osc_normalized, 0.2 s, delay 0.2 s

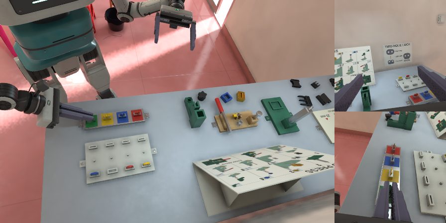R 399 -65 837, 33 68 -65, 90 -43 1, 6. L 398 318 1025, 76 -64 -7, -64 -76 7, 128. Base. Camera 799 -139 1538, -31 41 -86, 61 77 15

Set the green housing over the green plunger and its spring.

[0.000, 0.000, 0.000, 0.000, 0.000, 0.000, 0.67, 0.000, 0.000, 0.000, 0.000, 0.000, 0.000, -1.00, 0.000, 0.000, 0.000]
